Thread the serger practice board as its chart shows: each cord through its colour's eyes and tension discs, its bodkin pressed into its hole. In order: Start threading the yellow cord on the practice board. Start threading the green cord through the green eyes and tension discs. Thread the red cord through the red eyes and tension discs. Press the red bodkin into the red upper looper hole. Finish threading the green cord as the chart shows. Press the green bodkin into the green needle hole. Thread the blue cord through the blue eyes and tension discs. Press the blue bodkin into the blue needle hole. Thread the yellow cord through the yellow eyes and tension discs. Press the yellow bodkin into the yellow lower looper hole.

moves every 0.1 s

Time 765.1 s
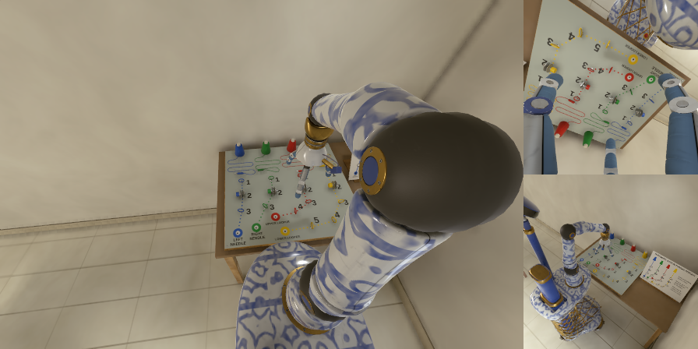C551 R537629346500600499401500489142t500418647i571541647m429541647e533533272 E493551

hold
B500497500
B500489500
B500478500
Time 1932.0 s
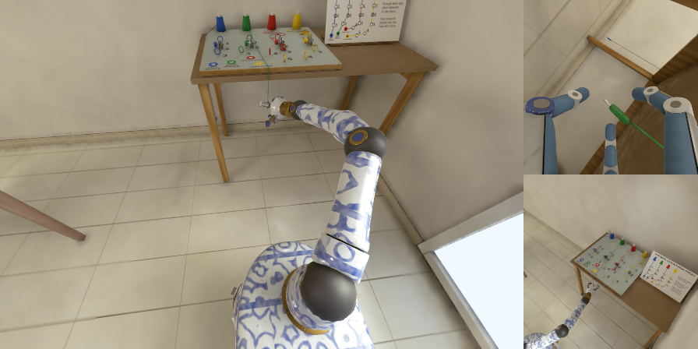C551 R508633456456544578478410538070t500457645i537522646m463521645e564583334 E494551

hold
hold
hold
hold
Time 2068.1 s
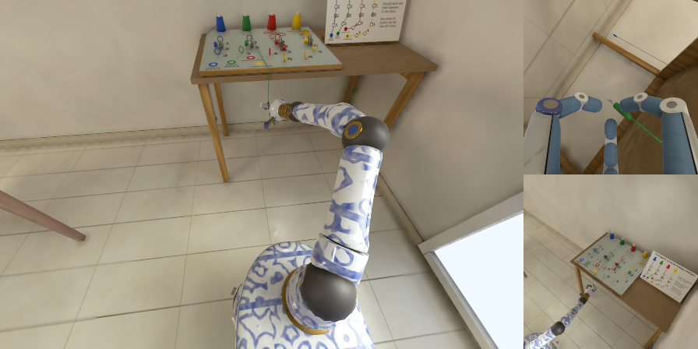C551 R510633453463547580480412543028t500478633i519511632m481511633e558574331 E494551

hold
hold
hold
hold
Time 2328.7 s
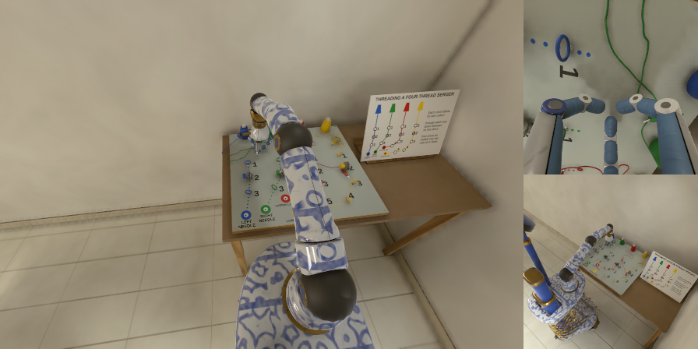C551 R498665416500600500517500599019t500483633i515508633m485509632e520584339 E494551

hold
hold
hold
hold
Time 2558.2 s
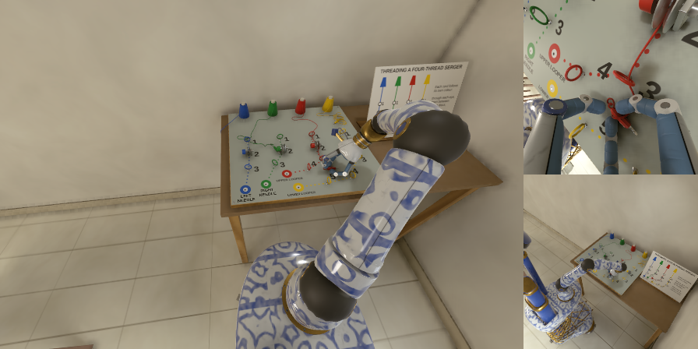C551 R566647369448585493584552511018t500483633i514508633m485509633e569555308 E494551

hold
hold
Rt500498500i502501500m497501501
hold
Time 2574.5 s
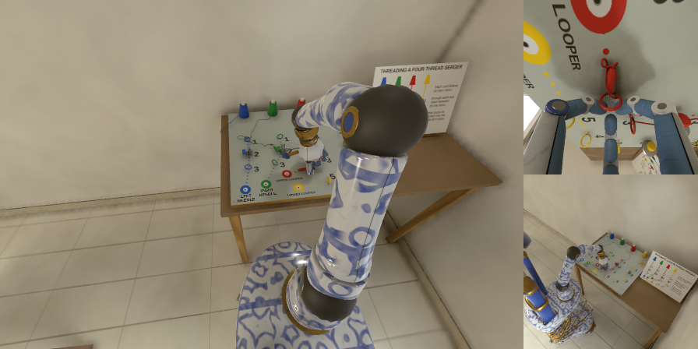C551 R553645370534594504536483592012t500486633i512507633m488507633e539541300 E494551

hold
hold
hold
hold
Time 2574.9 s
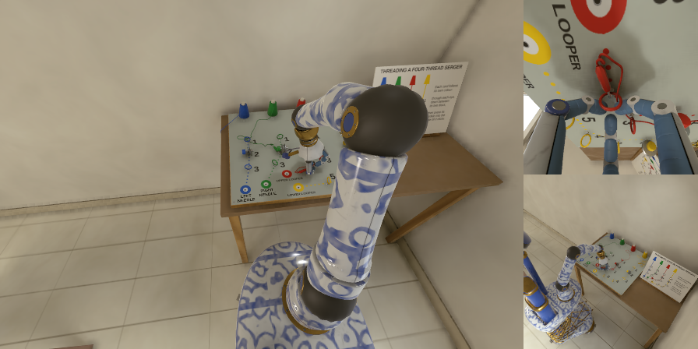C551 R553645370534594504536483592012t500486633i512507633m488507633e539541300 E494551

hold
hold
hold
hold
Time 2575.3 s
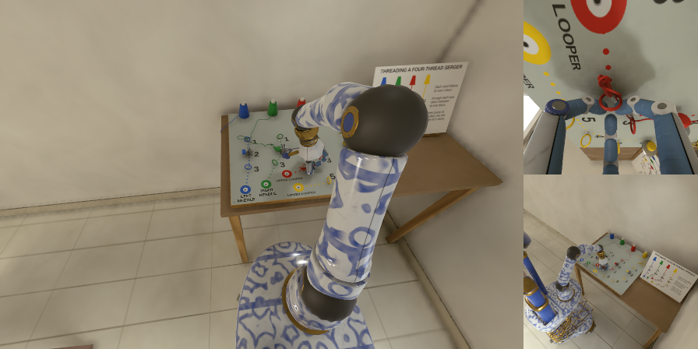C551 R553645370534594504536483592012t500486633i512507633m488507633e539541300 E494551

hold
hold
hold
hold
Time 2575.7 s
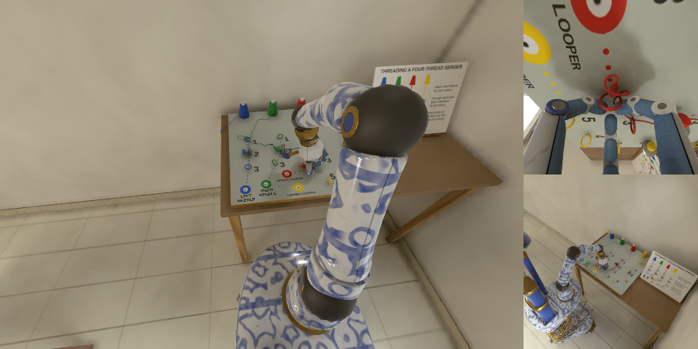C551 R553645370534594504536483592012t500486633i512507633m488507633e539541300 E494551

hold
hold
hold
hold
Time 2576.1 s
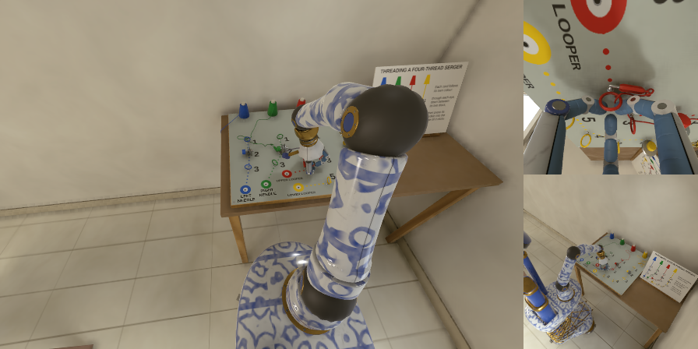C551 R553645370534594504536483592012t500486633i512507633m488507633e539541300 E494551

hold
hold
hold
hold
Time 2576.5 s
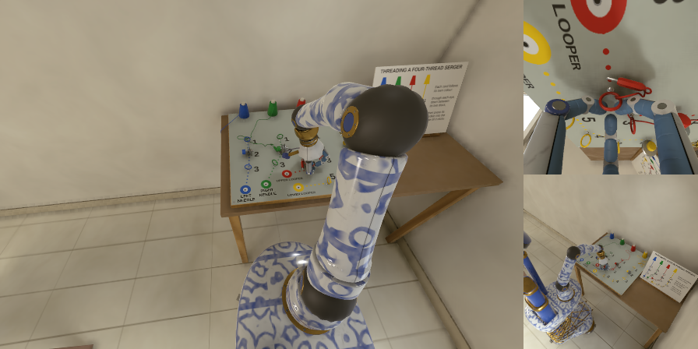C551 R553645370534594504536483592012t500486633i512507633m488507633e539541300 E494551

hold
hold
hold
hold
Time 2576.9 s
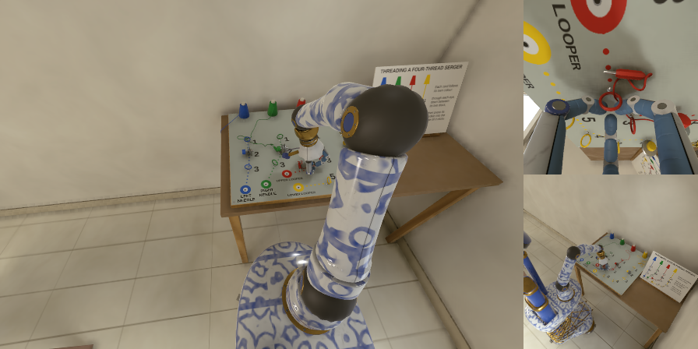C551 R553645370534594504536483592012t500486633i512507633m488507633e539541300 E494551

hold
R502499500t500499500i501500500m499500500
R504498500
R504496501
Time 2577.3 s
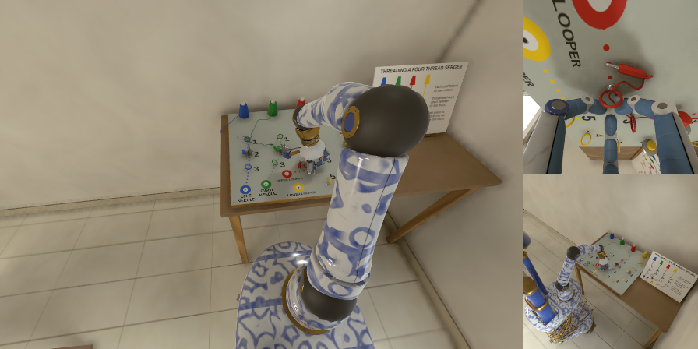C551 R554644370534594504536483592013t500486633i512507633m487507633e539541300 E494551

R503494501
R503492500
R502491500
R501490500
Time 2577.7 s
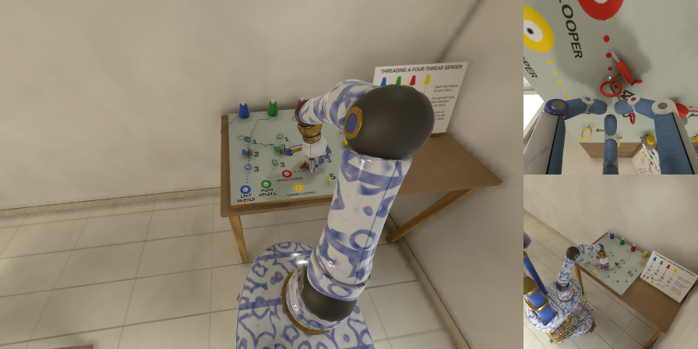C551 R555641370534594504536483592013t500485633i512507633m487507633e539540298 E494551

R500491500
R499492500
R499493500
R500495500
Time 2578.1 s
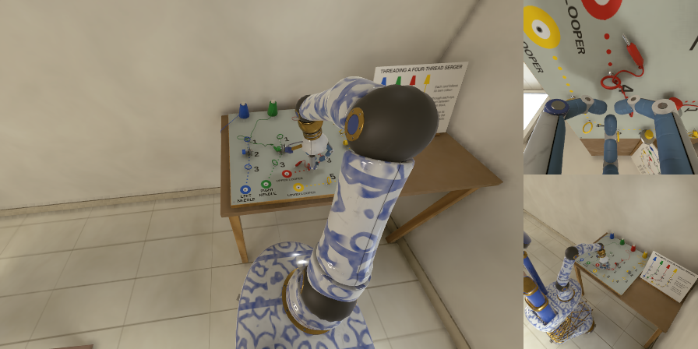C551 R554637370534594504536483592013t500485633i512507633m487507633e539540297 E494551

hold
hold
hold
hold
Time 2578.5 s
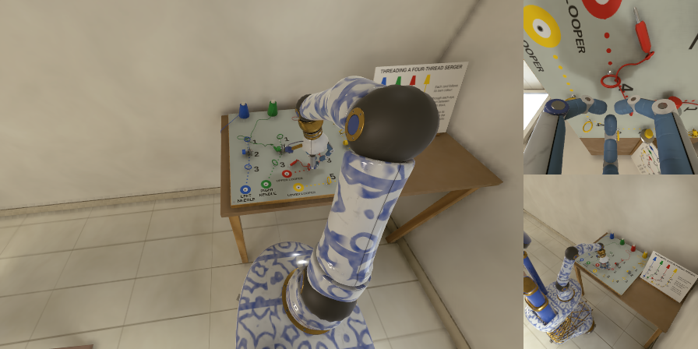C551 R554637370534594504536483592013t500485633i512507633m487507633e539539297 E494551

hold
R498495500t500498500i502501500m498501500
R496490501500500502500
R491490502500500506500
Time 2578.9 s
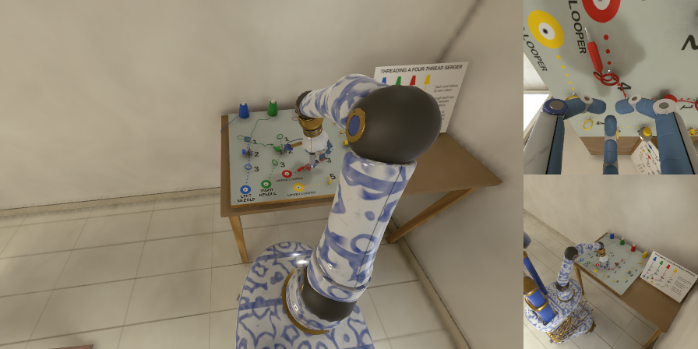C551 R553634371531595504536484592016t500484633i514508633m486508633e539539296 E494551

R485493502499500510500m499501500
R480498503498500512500
R477502504498500514500
R478505505498500514500
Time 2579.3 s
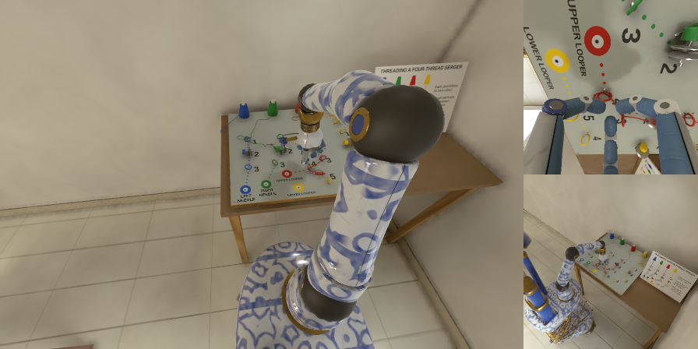C551 R544634372514599502538493592018t500484633i514508633m485508633e540539296 E494551

R482505504498500512500
R485505503499500510500
R489505501499500508500
hold
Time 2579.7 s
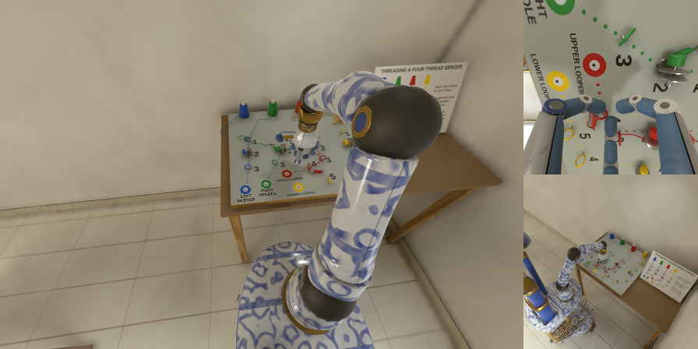C551 R537636373501600500539500592018t500484633i514508633m485509633e542541299 E494551

R498501501
hold
R500500500
hold
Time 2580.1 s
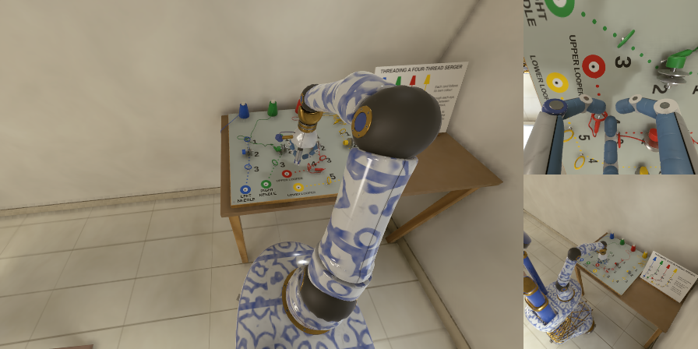C551 R537637373500600500539500592018t500484633i514508633m485509633e543541299 E494551

hold
hold
hold
hold
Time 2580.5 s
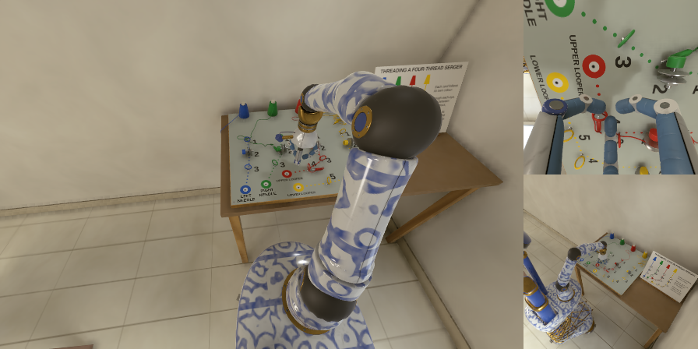C551 R537637373500600500539500592018t500484633i514508633m485509633e543541299 E494551

R508502499500506500500
R515505497500511500500
R518508497500513500500
R517511497500513500500
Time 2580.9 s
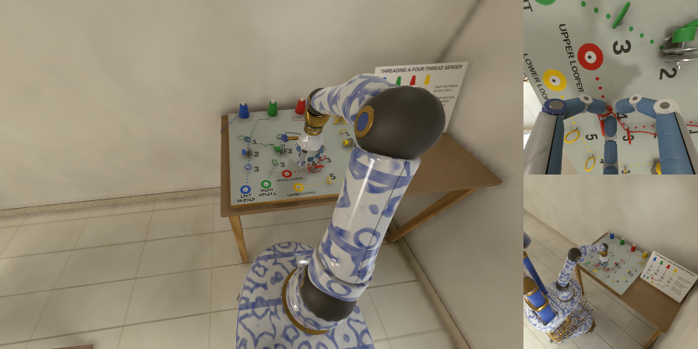C551 R543639372500600500553500585018t500484633i514508633m485509633e544541299 E494551

R514516498500511500500
R510520498500508500500
R505513499501505500500
R502504499
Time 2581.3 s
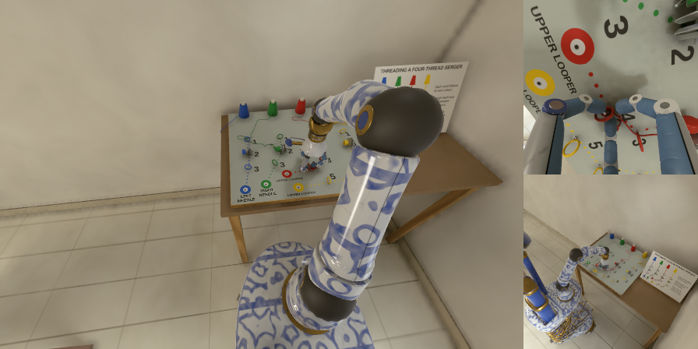C551 R547646371500600500561500579018t500484633i514508633m485509633e545542301 E494551

R500500499500500500500
hold
hold
hold
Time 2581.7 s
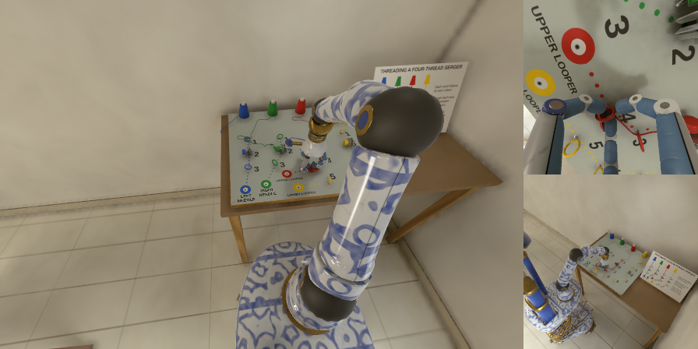C551 R547646371500600500561500579018t500484633i514508633m485509633e545542301 E494551

hold
hold
R500501500
R500506500
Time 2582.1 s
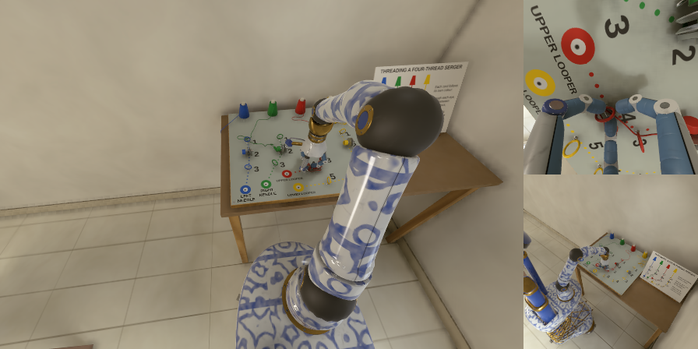C551 R547646371500600500561500579018t500484633i514508633m485509633e545542301 E494551

R500510500
R500507500
R500504500i500500499
hold
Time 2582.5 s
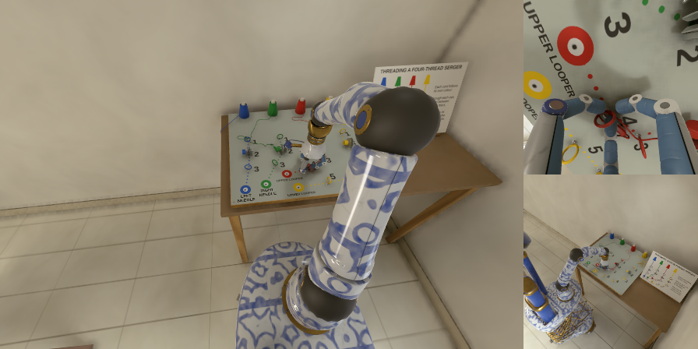C551 R547648372500600500561500579015t500484633i514508632m488507630e545543302 E494551

Rm496502504
Rm495503505
hold
Rm494504506
Rm494504506
hold
Rm493505506
Rm493505506
hold
Rm492506506
hold
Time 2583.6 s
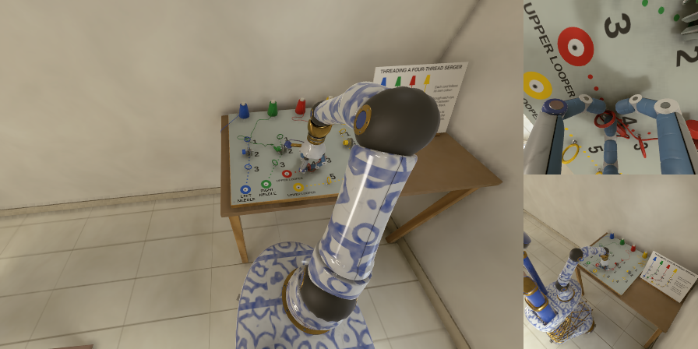C551 R546648372501600500561499579016t500484633i514508632m487507631e545543302 E494551

R501503500m492506507
Rm492506507
R502502500m492506506
hold
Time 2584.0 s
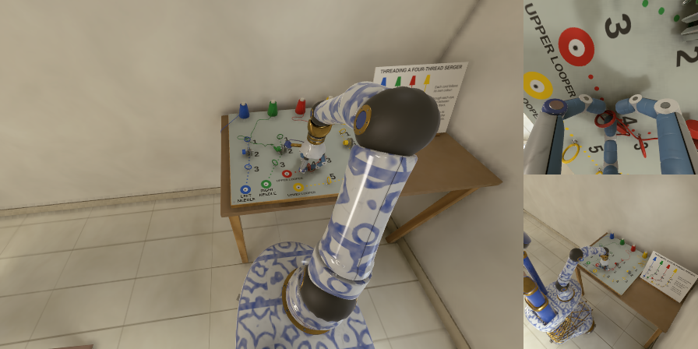C551 R547647371501600500561500579017t500483633i514508632m485508633e545543302 E494551

hold
R501502501m495504503
Rm498502501
R500500500m500501500
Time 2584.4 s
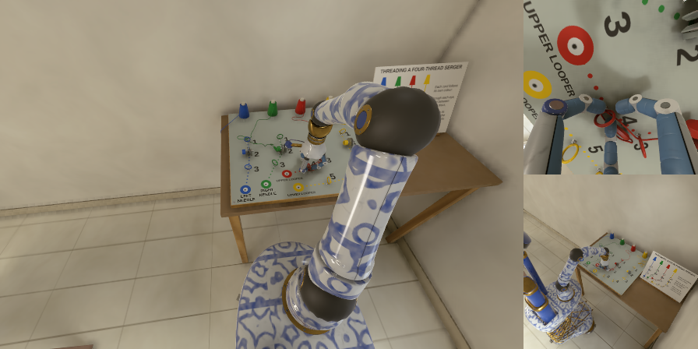C551 R547648371500600500561500579021t500483633i514508632m481511636e545543302 E494551

Rm501501500
Rm502500499
R501499501
Rm502499498
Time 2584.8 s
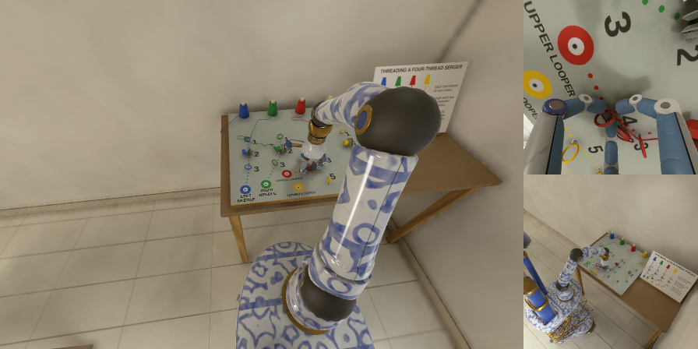C551 R547648371500600500561500579020t500483633i514508632m483511635e545543302 E494551

R500499500m502498498
Rm502498498
R500499500
R500498500
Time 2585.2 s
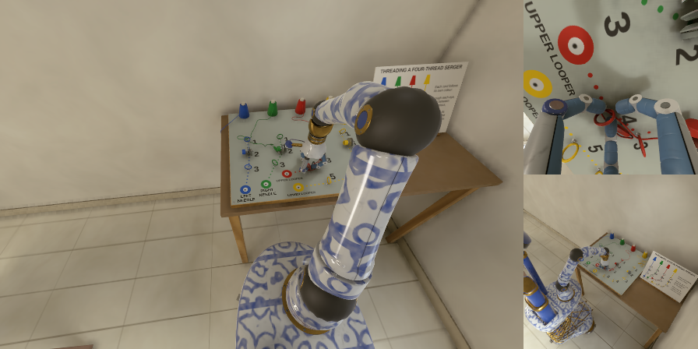C551 R547647371500600500561500579018t500483633i514508632m485509633e545543302 E494551

hold
hold
hold
R500499500
hold
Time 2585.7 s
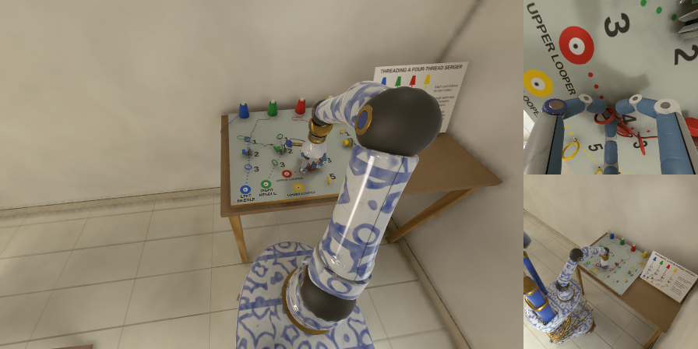C551 R547647371500600500561500579018t500483633i514508632m485509633e545543302 E494551

R500499500
R500499500
hold
R500499500
hold
R500499500
hold
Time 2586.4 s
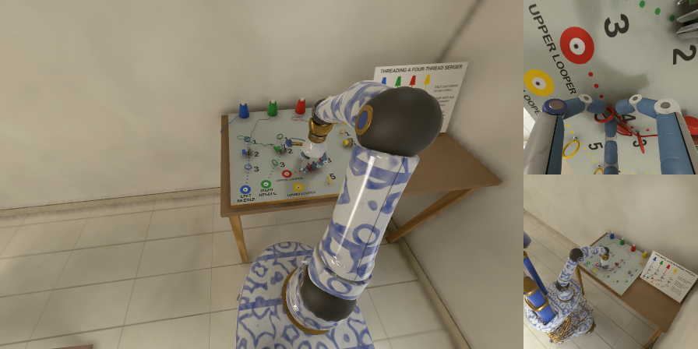C551 R547646371500600500561500579018t500483633i514508632m485509633e545542301 E494551

hold
R500499500t500498500i502501500m499500500
R500497500
R500494500
R500492499
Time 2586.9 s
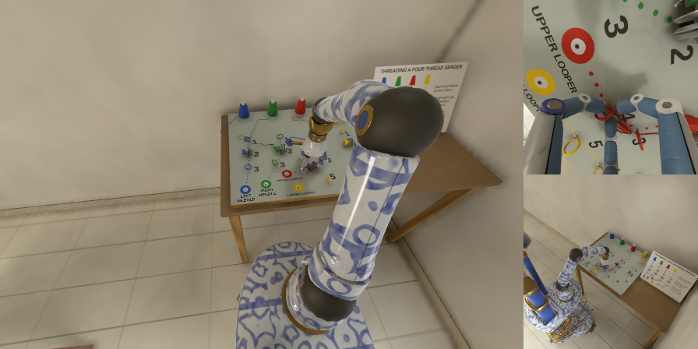C551 R547645372500600500561500579021t500482633i516509632m484509633e545542301 E494551

R500492499
R500492500
R500493501
R500495500
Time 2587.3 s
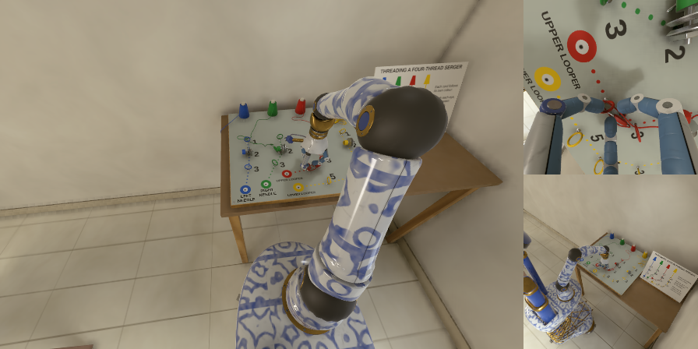C551 R547641371500600500561500579021t500481633i516509632m484509633e544541299 E494551

hold
hold
hold
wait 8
R504494502
